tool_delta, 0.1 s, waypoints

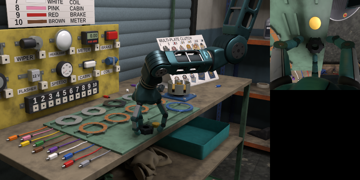R 42 388 949, 0 100 0, 39 0 -92, 74, tips 0 -45 153, 39 23 153, -39 23 152. Base. Camera 414, 0 26 97, 100 -1 0

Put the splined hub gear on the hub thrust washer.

R500500500500500500478t500515500i492495501m508496501 B500500500
